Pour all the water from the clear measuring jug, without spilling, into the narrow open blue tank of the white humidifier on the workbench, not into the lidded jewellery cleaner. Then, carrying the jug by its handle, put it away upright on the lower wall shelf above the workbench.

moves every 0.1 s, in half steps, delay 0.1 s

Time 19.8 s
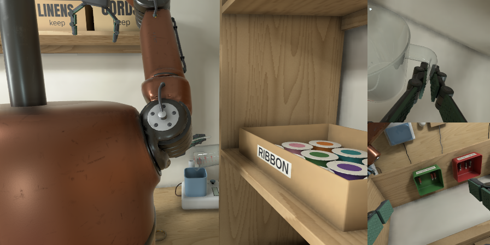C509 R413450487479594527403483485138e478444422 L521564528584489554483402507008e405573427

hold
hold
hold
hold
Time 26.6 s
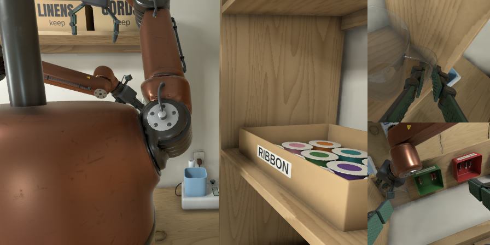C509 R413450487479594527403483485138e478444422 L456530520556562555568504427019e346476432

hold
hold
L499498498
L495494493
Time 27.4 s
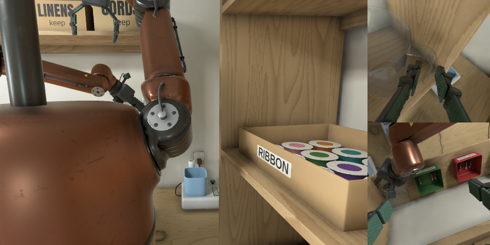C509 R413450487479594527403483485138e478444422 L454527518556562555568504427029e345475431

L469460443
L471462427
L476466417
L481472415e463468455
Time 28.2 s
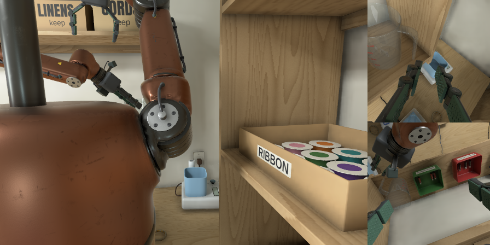C509 R413450487479594527403483485138e478444422 L446517495556562556568505427029e331466418

L500500494
hold
hold
hold
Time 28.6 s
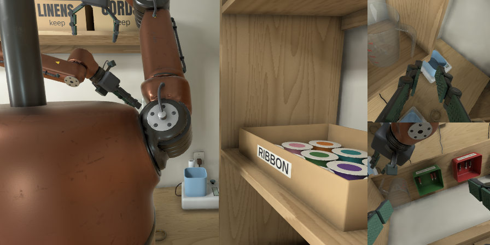C509 R413450487479594527403483485138e478444422 L446517494556562555568504427029e330465417

hold
hold
hold
hold
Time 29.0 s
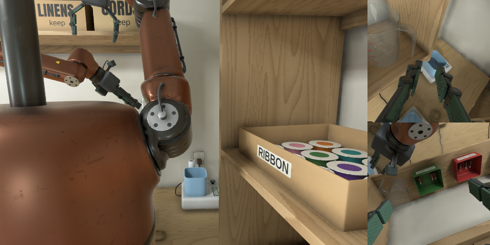C509 R413450487479594527403483485138e478444422 L446517494556562555568504427029e330465417

hold
hold
hold
hold
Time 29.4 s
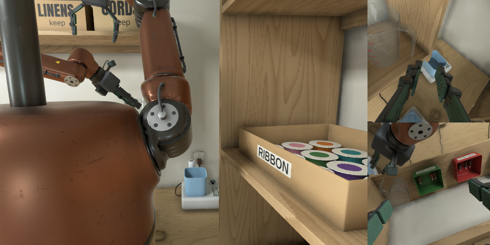C509 R413450487479594527403483485138e478444422 L446517494556562555568504427029e330465417

hold
hold
hold
hold
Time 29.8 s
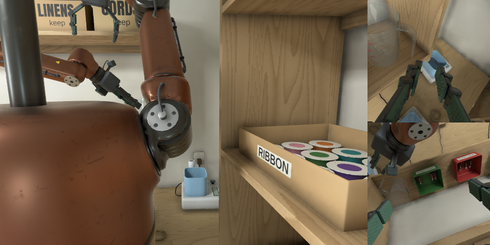C509 R413450487479594527403483485138e478444422 L446517494556562555568504427029e330465417

done
